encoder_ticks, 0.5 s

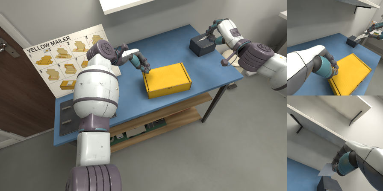R joints 47 38 -34 99 -28 -37 76, 880 -264 975, 78 2 -62, 62 -10 78, 0, tips 21 50 152, 30 66 154, 6 70 153. L joints 71 22 -35 63 75 -74 2, 859 89 910, -37 -47 -80, -88 46 14, 0, tips 21 -53 152, 30 -68 155, 6 -64 154. Torso joints 498. Base. Camera 377 206 1426, 55 -8 -83, -33 -94 -12
2577,2485,1664,3178,1729,1629,2918,0,21,50,152,30,66,154,6,70,153,2857,2297,1655,2760,2901,1211,2075,0,21,-53,152,30,-68,155,6,-64,154,498,0,0,2048

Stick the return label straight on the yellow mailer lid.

2534,2337,1646,3221,1526,1511,2929,0,22,52,151,30,64,153,6,70,153,2857,2297,1655,2761,2901,1211,2075,0,22,-55,152,30,-67,155,5,-64,155,498,0,0,2048
